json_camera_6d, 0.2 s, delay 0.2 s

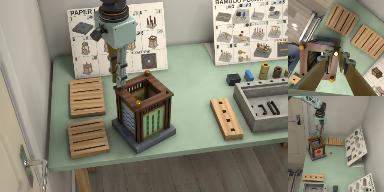R -87 -61 1251, 1 75 66, -57 -54 62, 18. Base. Camera 1019, -1 -75 -66
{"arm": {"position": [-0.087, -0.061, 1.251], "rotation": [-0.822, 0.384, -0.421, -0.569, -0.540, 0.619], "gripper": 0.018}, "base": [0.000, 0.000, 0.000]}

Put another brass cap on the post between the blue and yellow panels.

{"arm": {"position": [-0.087, -0.052, 1.259], "rotation": [-0.822, 0.386, -0.418, -0.569, -0.547, 0.614], "gripper": 0.001}, "base": [0.000, 0.000, 0.000]}
